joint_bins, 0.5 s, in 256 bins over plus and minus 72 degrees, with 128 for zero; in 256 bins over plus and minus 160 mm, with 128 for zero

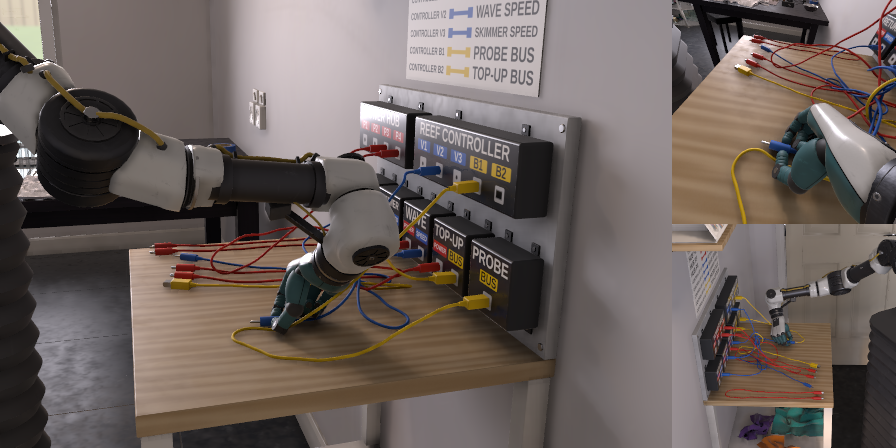R joints 13 49 60 92 -95 -63, 323 -460 -3, -36 31 -88, 65 76 0, 3, tips 17 32 106, 19 57 108, 6 44 74, -10 40 65, -22 39 60. Torso joints 406. Base. Camera -236 -1115 373, 69 67 -26, 70 -72 1

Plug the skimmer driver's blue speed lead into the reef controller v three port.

126 130 133 131 128 131 0 129 142 120 130 116 120 129 128 123 128 128 125 128 129 124 128 128 128 128
